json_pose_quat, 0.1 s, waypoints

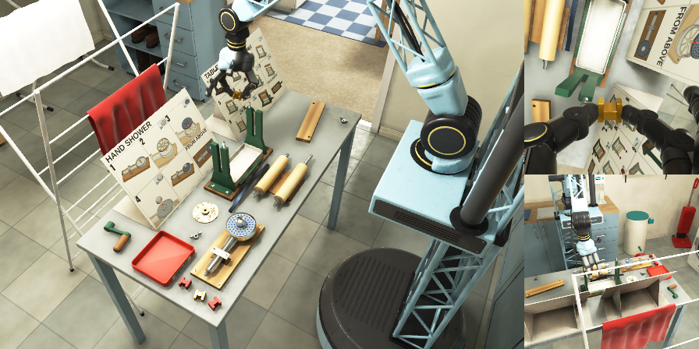R 749 -21 278, 4 1 -100, 97 25 4, 24, tips 0 -27 175, 30 95 176, 0 20 178, -30 95 176. Camera 64 1009 1160, 34 -60 -73, -87 -49 0
{"arm": {"position": [0.749, -0.021, 0.278], "rotation": [0.011, 0.612, 0.790, 0.017], "gripper": 0.024, "thumb": [0.000, -0.027, 0.175], "index": [0.030, 0.095, 0.176], "middle": [0.000, 0.020, 0.178], "ring": [-0.030, 0.095, 0.176]}}

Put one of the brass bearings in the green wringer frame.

{"arm": {"position": [0.746, -0.022, 0.279], "rotation": [0.007, 0.576, 0.817, 0.016], "gripper": 0.010, "thumb": [0.000, -0.018, 0.172], "index": [0.030, 0.096, 0.176], "middle": [0.000, 0.007, 0.172]}}
